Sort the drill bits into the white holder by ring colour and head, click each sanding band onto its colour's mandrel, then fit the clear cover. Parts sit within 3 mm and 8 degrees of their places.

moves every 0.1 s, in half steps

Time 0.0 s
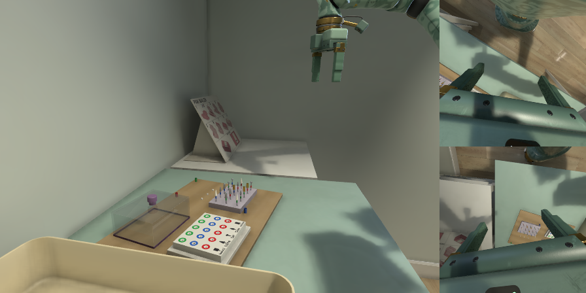C514 R579497441501600500509500400110e650441454 L604504330501600500510500400110e595450258

hold
B501500501
B504501504
R500500500 L500500500 B508501509
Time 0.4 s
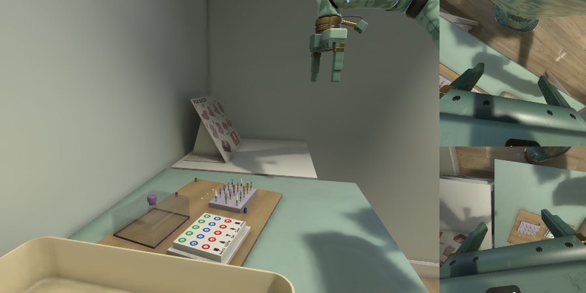C514 R577497440501600500510500400110e649441453 L604504329500600500511500401110e594450258

B512502513
B516502517
B520503520
B523503524
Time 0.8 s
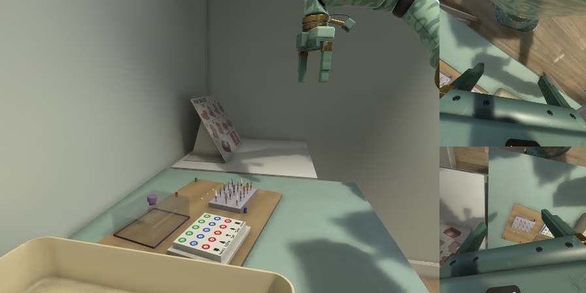C514 R567497434501600500514500401110e637441451 L598504324501600500515500401110e592450253

B526504526
R500498498 B527504529
B529504530
B529504531
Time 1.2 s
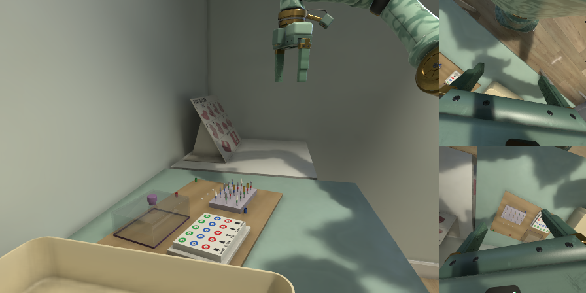C514 R548497422501600500522500402110e617441444 L588504315501600500523500403110e588450243

B530505531
B529505531
B528504529
B527504528
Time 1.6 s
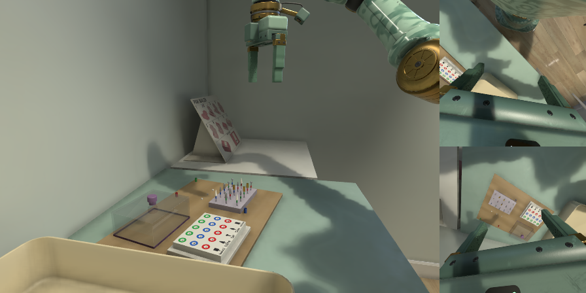C514 R527497405501600500532500405110e596441435 L578504303501600500532500405110e585450233

B525504525
B521503522
B518503519
B515502516
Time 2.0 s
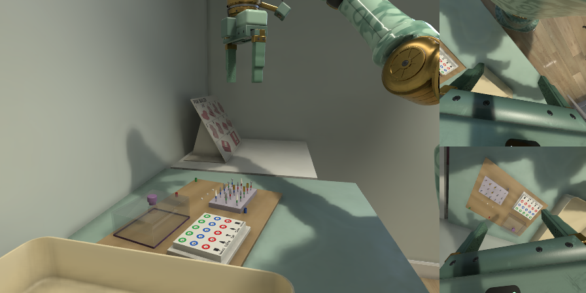C514 R515497394501600500538500407110e580441427 L572504295501600500538500408110e583450225

B511501512
B507501507
hold
hold
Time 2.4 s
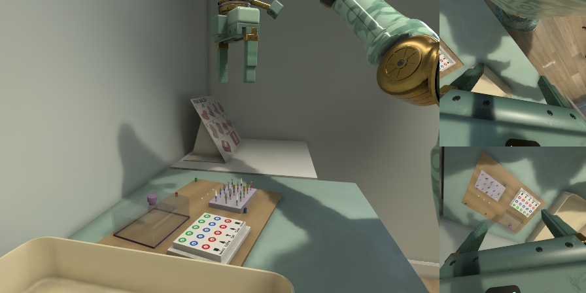C514 R511497390501600500539500408110e575441424 L570504292501600500540500408110e582450222

hold
hold
hold
hold
hold
